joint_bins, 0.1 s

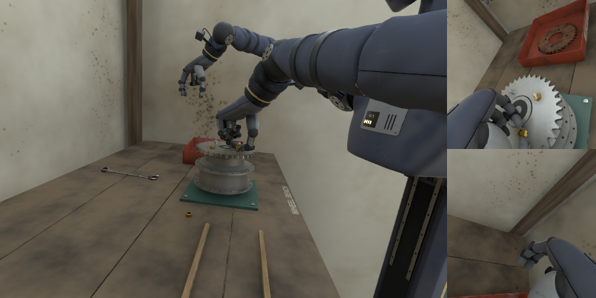R joints 131 49 -122 95 79 -80 79, 595 -337 241, 0 0 -100, 80 -60 0, 61, tips 15 9 124, 24 84 125, 6 85 125, -10 40 66, -21 39 59. L joints 87 34 -83 115 73 -63 29, 474 -2 119, 0 0 -100, -58 81 0, 7, tips 17 -30 108, 18 -60 108, 7 -45 62, -10 -43 56, -22 -42 51. Torso joints 640. Base. Camera 572 515 246, -12 -96 -23, -99 11 8

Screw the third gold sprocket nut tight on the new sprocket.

128 128 128 128 128 128 128 160 128 128 128 128 128 128 128 128 128 128 128 128 128 128 128 128 128 128 128 128 128 128 24 128 127 127 127 127 128 128 129 132 128 128 131 128 129 130 128 128 128 128
